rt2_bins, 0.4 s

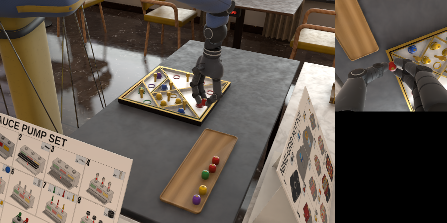R 689 -395 101, -4 3 -100, -67 74 5, 12, tips 0 -18 177, 15 16 178, -15 17 178. Base. Camera 590 -1496 737, -3 85 -53, 100 5 2

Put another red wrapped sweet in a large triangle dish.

0 145 211 128 128 127 126 255 128 128 128 128 128 128 128 128 128 128 128 128
